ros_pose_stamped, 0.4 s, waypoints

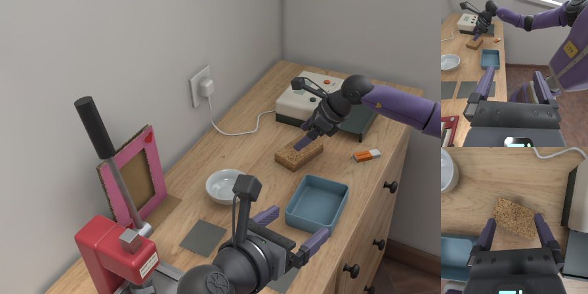R 516 -284 67, 60 13 -79, 21 -98 0, 68. L 350 125 251, -16 -96 -24, -99 15 8, 68. Camera 180 510 727, 46 -63 -62, -84 -53 -9
right_pose: {position: {x: 0.5162, y: -0.2836, z: 0.0671}, orientation: {x: -0.940, y: -0.102, z: -0.324, w: 0.033}}
right_gripper: {position: 0.0679}
left_pose: {position: {x: 0.3499, y: 0.1249, z: 0.2507}, orientation: {x: 0.532, y: -0.580, z: 0.379, w: 0.487}}
left_gripper: {position: 0.0680}

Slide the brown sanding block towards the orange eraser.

right_pose: {position: {x: 0.5209, y: -0.2830, z: 0.0580}, orientation: {x: -0.940, y: -0.102, z: -0.324, w: 0.033}}
left_pose: {position: {x: 0.3506, y: 0.1249, z: 0.2503}, orientation: {x: 0.531, y: -0.580, z: 0.379, w: 0.487}}
